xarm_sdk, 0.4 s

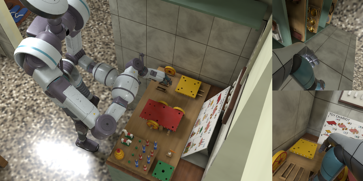R 607 141 960, 26 25 -93, 96 -15 23, 59, tips 21 4 153, 21 112 155, 8 54 93. L 332 275 711, -44 83 -34, -71 -9 70, 56, tips 22 -19 153, 30 -96 155, 6 -96 154. Base. Camera 834 -949 2585, -19 50 -84, 95 31 -3
right.set_servo_cartesian([606.7, 140.9, 960.5, 166.4, -16.1, 85.1])
right.set_gripper_position(424)
right.move_thumb(21.2, 3.6, 153.3)
right.move_index(21.3, 112.5, 154.7)
right.move_middle(8.5, 54.3, 92.8)
left.set_servo_cartesian([332.1, 275.3, 711.2, 116.2, 39.1, -134.9])
left.set_gripper_position(402)
left.move_thumb(21.5, -19.3, 153.4)
left.move_index(29.6, -95.7, 154.9)
left.move_middle(6.2, -96.3, 154.5)
base.move(0.0, 0.0, 0.0)

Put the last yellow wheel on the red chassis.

right.set_servo_cartesian([615.3, 248.7, 943.5, 173.0, -19.2, 83.9])
right.set_gripper_position(426)
right.move_thumb(21.2, 3.3, 153.3)
right.move_index(21.4, 112.5, 154.7)
right.move_middle(8.5, 54.6, 92.5)
left.set_servo_cartesian([332.1, 275.4, 711.4, 116.2, 39.1, -134.9])
left.move_thumb(21.6, -19.5, 153.4)
left.move_index(29.6, -95.8, 154.8)
left.move_middle(6.2, -96.4, 154.5)
